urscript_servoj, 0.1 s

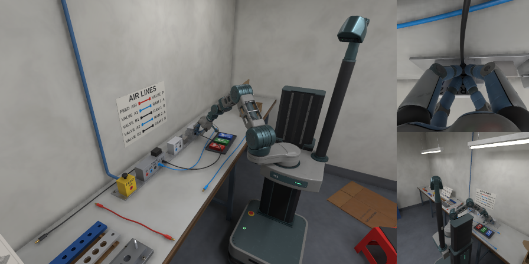R joints 48 80 43 92 -21 12 -70, -78 -638 66, -2 -61 -80, 69 -59 43, 10, tips 0 -16 160, 18 0 160, 0 14 158, -15 0 158. Torso joints 551. Base. Camera 1150 93 822, -76 -45 -47, -51 86 -1
servoj([0.8443, 1.3885, 0.7570, 1.6052, -0.3733, 0.2109, -1.2282])
rq_move(239)
set_thumb([0.000, -0.016, 0.160])
set_index([0.018, 0.000, 0.160])
set_middle([0.000, 0.014, 0.158])
set_ring([-0.015, 0.000, 0.158])
set_torso([0.551])
set_base([0.000, 0.000, 0.0000])

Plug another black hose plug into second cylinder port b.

servoj([0.8278, 1.4199, 0.7248, 1.6404, -0.3764, 0.2097, -1.2336])
rq_move(190)
set_thumb([0.000, -0.033, 0.156])
set_index([0.033, 0.000, 0.156])
set_middle([0.000, 0.028, 0.157])
set_ring([-0.027, 0.000, 0.157])
set_base([0.000, 0.000, 0.0002])
